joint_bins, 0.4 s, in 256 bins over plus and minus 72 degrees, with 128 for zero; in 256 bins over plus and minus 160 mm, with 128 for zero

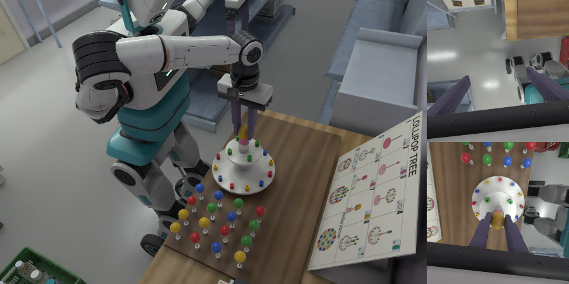R joints 143 23 -129 101 -44 74 151, 419 -119 218, 0 0 -100, -99 12 0, 30. L joints 138 76 -93 131 129 -113 64, 250 299 259, 0 0 -100, 0 -100 0, 128. Torso joints 355. Base. Camera 612 -690 823, -31 61 -73, 92 40 -6

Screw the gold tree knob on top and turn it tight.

128 128 128 128 128 128 128 90 128 128 128 128 128 128 128 255 128 128 128 128
